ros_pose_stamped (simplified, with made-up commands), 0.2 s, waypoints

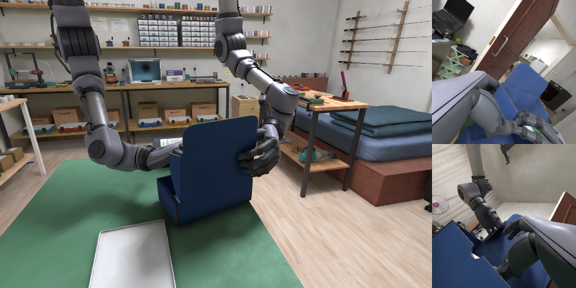R 325 0 84, 65 54 -54, 33 43 84, 72, tips 17 9 124, 25 95 126, 5 95 125, -15 96 122, -38 93 108. L 374 60 138, -8 -96 -26, -100 9 -3, 45, tips 16 -13 125, 23 -72 126, 5 -72 125, -13 -73 122, -33 -73 109. Base. Camera 779 -232 358, -81 46 -36, 50 87 0
right_pose: {position: {x: 0.3253, y: 0.0003, z: 0.0842}, orientation: {x: 0.325, y: 0.814, z: 0.422, w: 0.233}}
right_gripper: {position: 0.0717}
right_thumb: {thumb_x: 0.0168, thumb_y: 0.0086, thumb_z: 0.1239}
right_index: {index_x: 0.0249, index_y: 0.0952, index_z: 0.1256}
right_middle: {middle_x: 0.0050, middle_y: 0.0955, middle_z: 0.1251}
right_ring: {ring_x: -0.0152, ring_y: 0.0958, ring_z: 0.1219}
right_little: {little_x: -0.0377, little_y: 0.0929, little_z: 0.1076}
left_pose: {position: {x: 0.3745, y: 0.0603, z: 0.1382}, orientation: {x: 0.529, y: -0.592, z: 0.418, w: 0.441}}
left_gripper: {position: 0.0445}
left_thumb: {thumb_x: 0.0158, thumb_y: -0.0126, thumb_z: 0.1247}
left_index: {index_x: 0.0227, index_y: -0.0718, index_z: 0.1258}
left_middle: {middle_x: 0.0050, middle_y: -0.0723, middle_z: 0.1253}
left_ring: {ring_x: -0.0131, ring_y: -0.0730, ring_z: 0.1217}
left_little: {little_x: -0.0335, little_y: -0.0728, little_z: 0.1093}
base: {forward: 0.0000, left: 0.0000, turn_left: 0.000}

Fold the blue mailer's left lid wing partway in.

right_pose: {position: {x: 0.3226, y: 0.0010, z: 0.0789}, orientation: {x: 0.324, y: 0.813, z: 0.423, w: 0.232}}
right_gripper: {position: 0.0934}
right_thumb: {thumb_x: 0.0184, thumb_y: -0.0135, thumb_z: 0.1204}
right_index: {index_x: 0.0250, index_y: 0.0948, index_z: 0.1256}
right_middle: {middle_x: 0.0050, middle_y: 0.0960, middle_z: 0.1250}
right_ring: {ring_x: -0.0153, ring_y: 0.0961, ring_z: 0.1218}
right_little: {little_x: -0.0378, little_y: 0.0944, little_z: 0.1074}
left_pose: {position: {x: 0.3737, y: 0.0611, z: 0.1375}, orientation: {x: 0.529, y: -0.592, z: 0.417, w: 0.441}}
left_gripper: {position: 0.0287}
left_thumb: {thumb_x: 0.0147, thumb_y: -0.0139, thumb_z: 0.1247}
left_index: {index_x: 0.0218, index_y: -0.0671, index_z: 0.1257}
left_middle: {middle_x: 0.0050, middle_y: -0.0672, middle_z: 0.1253}
left_ring: {ring_x: -0.0131, ring_y: -0.0679, ring_z: 0.1217}
left_little: {little_x: -0.0325, little_y: -0.0677, little_z: 0.1093}
